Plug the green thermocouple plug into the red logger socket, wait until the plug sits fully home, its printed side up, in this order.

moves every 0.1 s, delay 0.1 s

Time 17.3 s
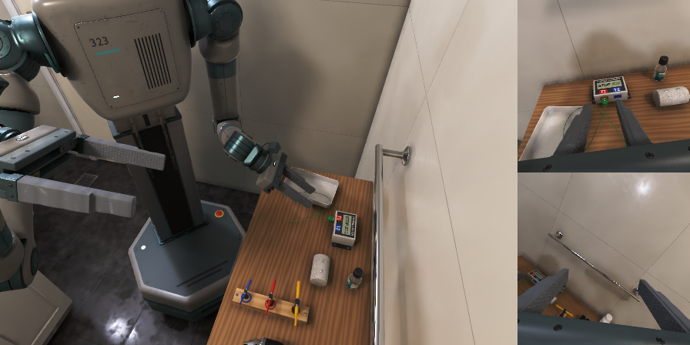C545 R464574320597524495505462408128e373638323 L539675396578559480475500403045e468671484

hold
hold
hold
hold
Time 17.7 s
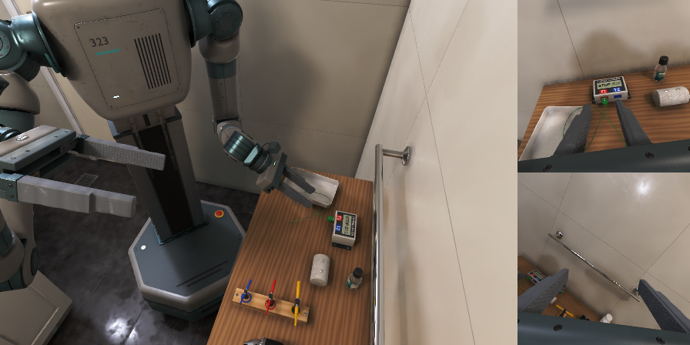C545 R464574320597524495505462408128e373638323 L539675396578559480475500403045e468671484

hold
hold
hold
hold
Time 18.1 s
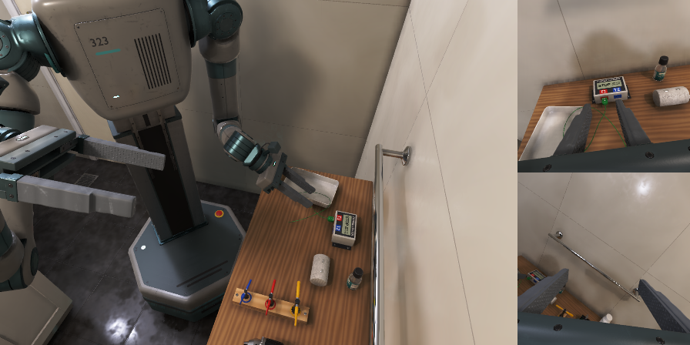C545 R464574320597524495505462408128e373638323 L539675396578559480475500403045e468671484

done
